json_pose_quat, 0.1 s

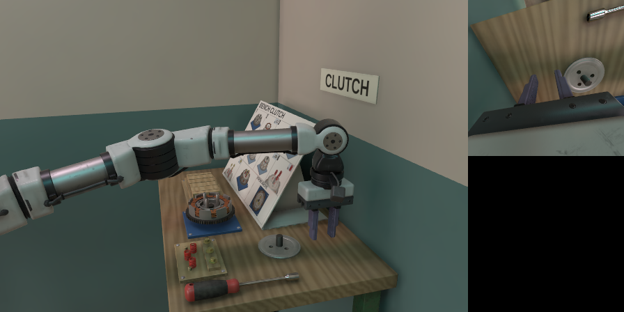R 898 -215 51, 0 1 -100, -93 36 1, 34. Base. Camera 345 -682 464, 53 79 -31, 82 -57 -2
{"arm": {"position": [0.898, -0.215, 0.051], "rotation": [0.000, -0.567, 0.823, 0.004], "gripper": 0.034}, "base": [0.000, 0.000, 0.000]}

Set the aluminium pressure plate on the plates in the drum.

{"arm": {"position": [0.889, -0.206, 0.055], "rotation": [0.000, -0.551, 0.834, 0.004]}}
